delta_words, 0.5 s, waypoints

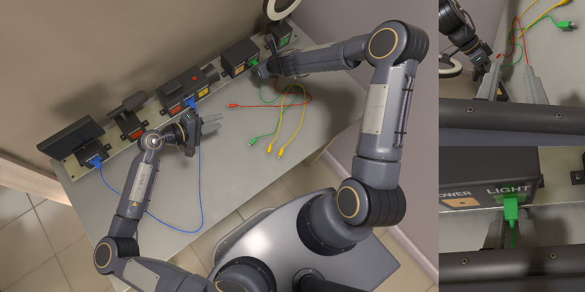R 110 904 658, -37 77 52, 81 0 58, 16. L -35 822 394, 84 32 44, -14 91 -40, 29. Base. Camera 954, -4 94 35, 100 4 0

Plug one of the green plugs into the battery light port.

R up 1 near 1 tipaway 0 open 18 L up 1 near 1 tipaway 0 B499500499
